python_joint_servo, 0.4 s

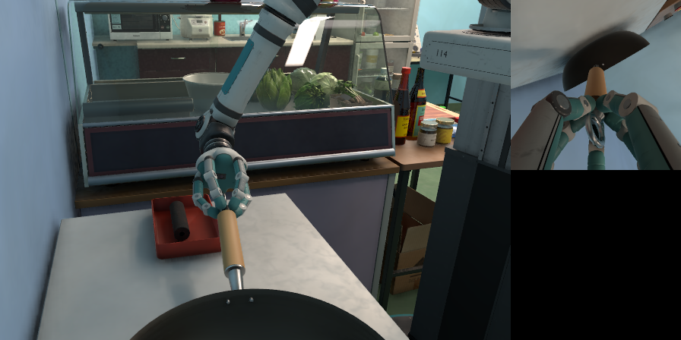R joints 29 81 70 75 80 -156, 659 -60 122, 35 90 -27, 1 28 96, 16, tips 0 -14 147, 13 -4 147, 10 13 148, -10 15 147, -16 -5 147. Torso joints 862. Base. Camera 965 550 480, -47 -79 -38, -86 50 2
arm.servo_j([0.510, 1.413, 1.222, 1.316, 1.400, -2.730])
arm.gripper.move(0.016)
arm.move_thumb(0.000, -0.014, 0.147)
arm.move_index(0.013, -0.004, 0.147)
arm.move_middle(0.010, 0.013, 0.148)
arm.move_ring(-0.010, 0.015, 0.147)
arm.move_little(-0.016, -0.005, 0.147)
torso.move(0.862)
base.move(0.000, 0.000, 0.000)

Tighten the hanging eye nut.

arm.servo_j([0.510, 1.410, 1.230, 1.320, 1.400, -1.900])
arm.gripper.move(0.000)
arm.move_thumb(0.000, -0.005, 0.141)
arm.move_index(0.000, 0.000, 0.139)
arm.move_middle(-0.002, -0.001, 0.137)
arm.move_ring(0.000, -0.002, 0.138)
arm.move_little(0.001, 0.000, 0.139)
